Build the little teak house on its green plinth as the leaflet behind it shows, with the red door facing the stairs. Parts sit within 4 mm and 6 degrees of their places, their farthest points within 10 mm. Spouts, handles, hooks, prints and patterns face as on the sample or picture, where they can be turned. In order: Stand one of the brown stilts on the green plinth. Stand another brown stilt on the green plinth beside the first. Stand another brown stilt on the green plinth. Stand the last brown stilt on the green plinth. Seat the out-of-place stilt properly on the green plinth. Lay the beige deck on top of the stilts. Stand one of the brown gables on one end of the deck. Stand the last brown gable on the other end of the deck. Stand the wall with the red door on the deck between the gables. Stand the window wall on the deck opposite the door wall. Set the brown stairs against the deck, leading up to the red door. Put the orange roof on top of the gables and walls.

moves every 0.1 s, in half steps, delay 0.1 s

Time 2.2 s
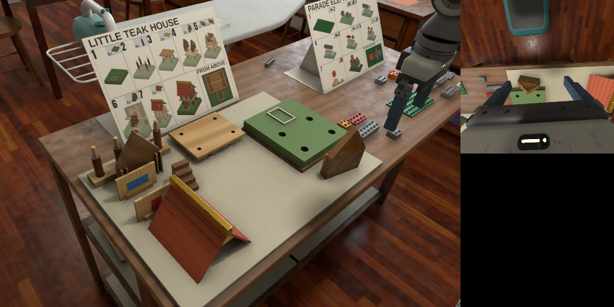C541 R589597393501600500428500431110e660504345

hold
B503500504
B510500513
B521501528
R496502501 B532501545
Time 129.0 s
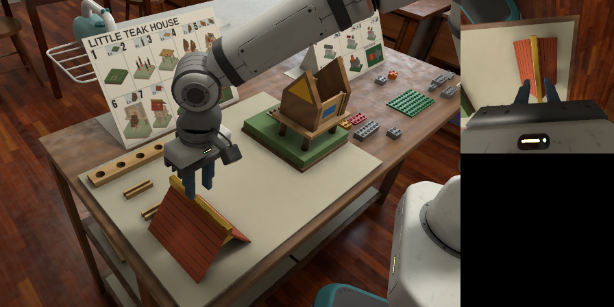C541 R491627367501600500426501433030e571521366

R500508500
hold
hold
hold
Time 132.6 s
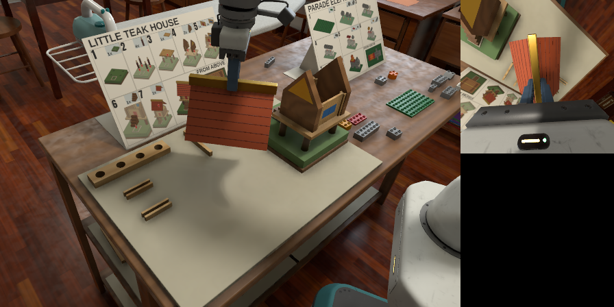C541 R507594413500600499489499401013e590512380

R573454577502460500500
R579460572500460500500
R586464567500458500500
R592468564500458500500
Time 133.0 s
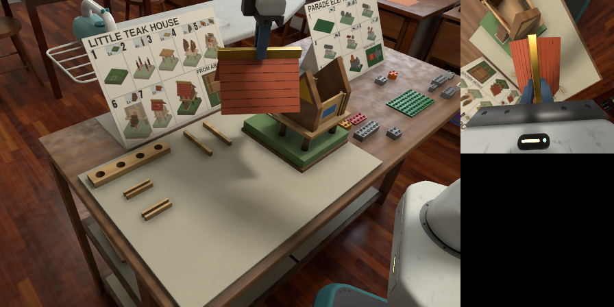C541 R519585427500600500514500401013e599509382

R597474559502460500500
R600478553502460498500
R603484546502460498500
R602492540500462498500
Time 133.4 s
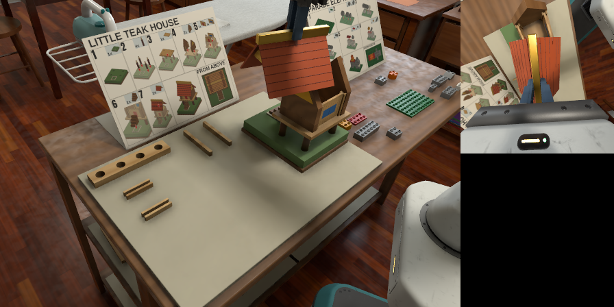C541 R540579441500600499544500410013e609507380

R587508532500468500500
R566522525500474500500
R538532515502484500500
R517530508
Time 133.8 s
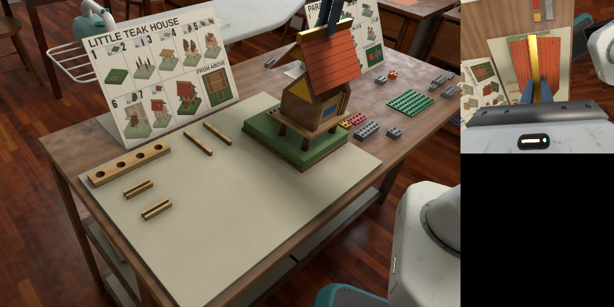C541 R558580448500600499564499423013e616505378

R504518501
R500506500
hold
hold
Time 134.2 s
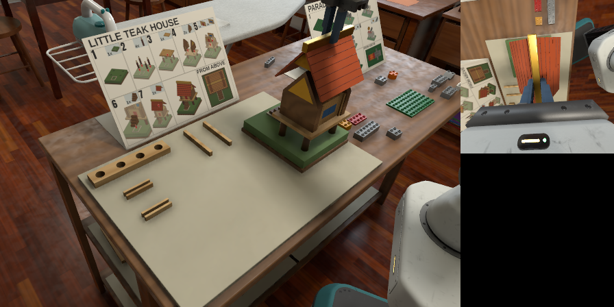C541 R560584449500600500566500425013e616505378

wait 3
R502502500498500498500
R502508500
R502512500
R500516500
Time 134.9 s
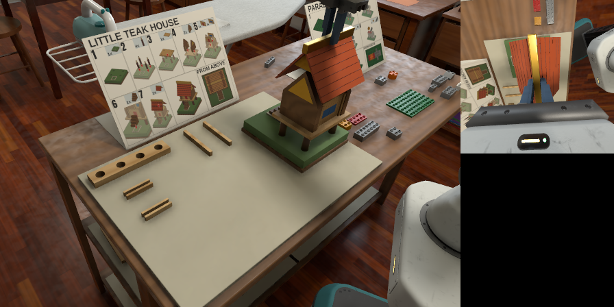C541 R560585449501600499566499425013e616506378

R500520500
R500524500
R500528500
R500530500
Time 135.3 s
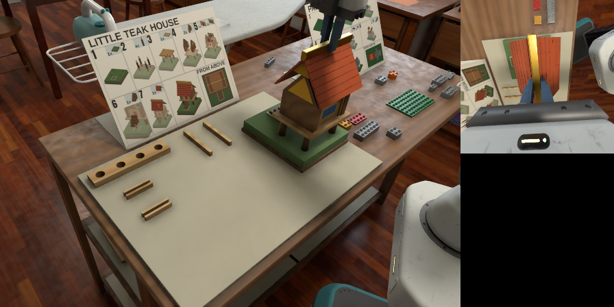C541 R560590449501600499566499425013e615506379

R500530500
R500526500
R500520500
R500512500
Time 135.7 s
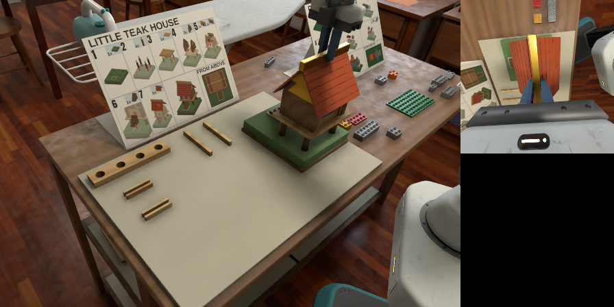C541 R560596449501600499566498425013e614506381

R500506500
hold
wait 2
R500502500500500500515
hold
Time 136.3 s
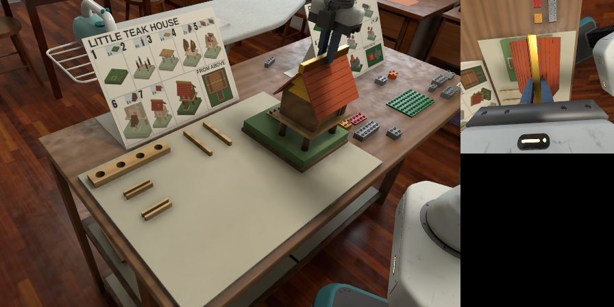C541 R560597449500600499566499425013e614506381

hold
hold
hold
hold
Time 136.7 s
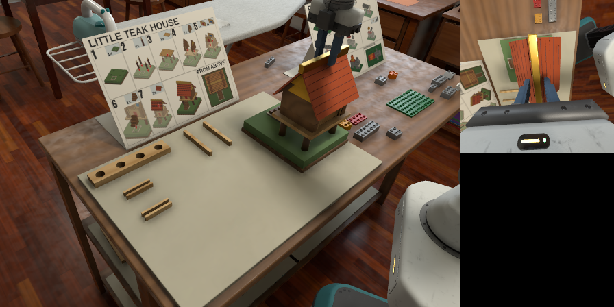C541 R560597449501600499566499425028e614506381

R500500500
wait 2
R500488500500500500540
R500474500500500500540
R503452495500500500540
R511440488500500500540
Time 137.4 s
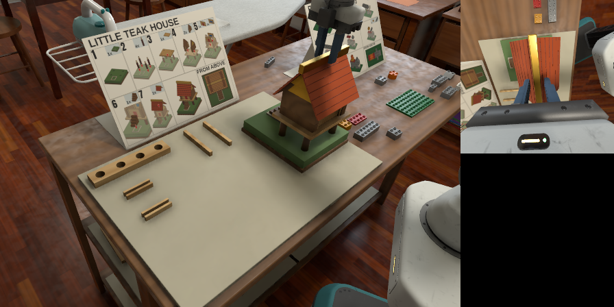C541 R560595449501600499566499425033e615506380

R528442468500500500540
R544452452500500500540
R552458440500500500540
R551460443
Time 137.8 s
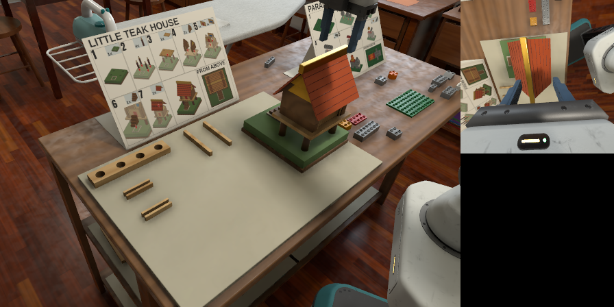C541 R565584443500600499566499425069e621505372

R539468458
R525476474
R511488490
R502494498
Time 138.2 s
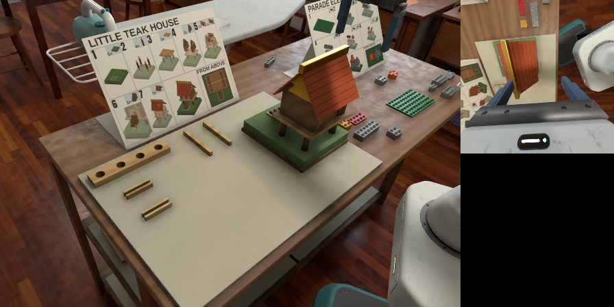C541 R573577434500600499566499425100e629504362

hold
hold
hold
hold
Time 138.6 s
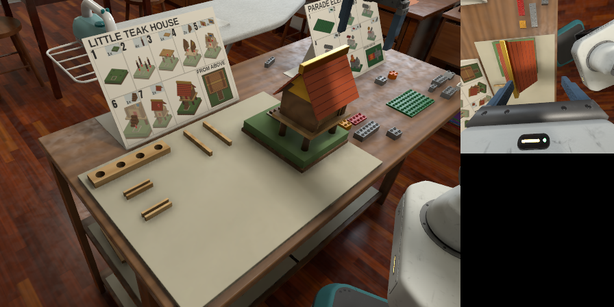C541 R574577434500600499566499425100e629504361

hold
hold
hold
hold
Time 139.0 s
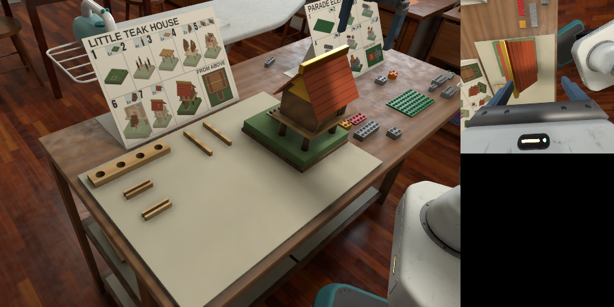C541 R574577434501600499566499425100e629504362

hold
hold
hold
hold
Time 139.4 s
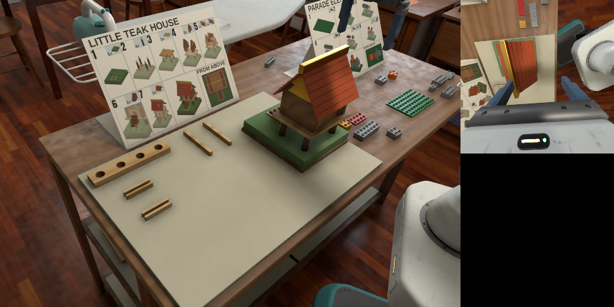C541 R574577434501600499566499425100e629504362

done
